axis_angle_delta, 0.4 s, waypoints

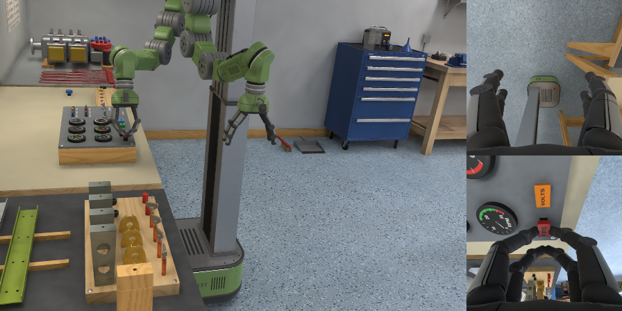R 358 367 99, 0 34 -94, -100 0 0, 13, tips 19 -14 146, 18 15 145, -18 7 145, -18 -3 145. L 4 633 168, 0 0 -100, 100 -3 0, 126, tips 18 74 147, 18 -74 147, -18 -74 147, -18 74 147. Base. Camera 486 1888 647, -30 -88 -37, -95 29 9

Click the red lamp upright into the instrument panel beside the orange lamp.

right position: 0.0 0.0 -0.8; rotation: -0.17 0.04 -0.99 0.7; gripper: 0.0; thumb: 0.0 1.2 -0.5; index: 0.0 -1.8 -0.8; middle: 0.0 -1.9 -1.0; ring: 0.0 1.9 -1.0
left position: -0.1 0.0 0.0; rotation: 0.98 -0.17 -0.06 0.3
base: 0.0 0.0 0.0
